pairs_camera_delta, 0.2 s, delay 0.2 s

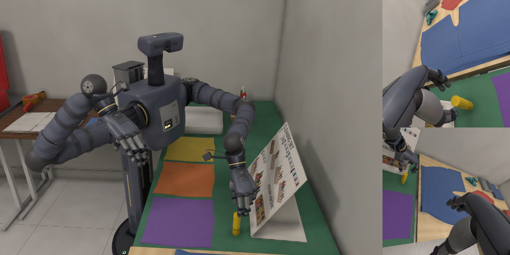R -183 78 932, 1 89 45, 82 25 -51, 96, tips 15 -12 123, 21 106 124, 4 106 125, -13 107 122, -28 104 102. L 160 273 1060, 1 89 45, -27 -43 86, 43, tips 15 -18 124, 24 -76 126, 6 -76 125, -10 -41 66, -21 -39 60. Base. Camera 842, -1 -89 -45

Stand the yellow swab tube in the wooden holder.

R: position x=+0 y=+0 z=+0 | L: position x=-1 y=+26 z=+16 rotation rx=+0.2 ry=+0.2 rz=+0.4 grip=+1 thumb thumb_x=+0 thumb_y=+0 thumb_z=+0 index index_x=+0 index_y=+0 index_z=+0 middle middle_x=+0 middle_y=+1 middle_z=+1 ring ring_x=+0 ring_y=+0 ring_z=+0 little little_x=+1 little_y=+0 little_z=+0 | base forward=+0 left=+0 turn_left=+0.0
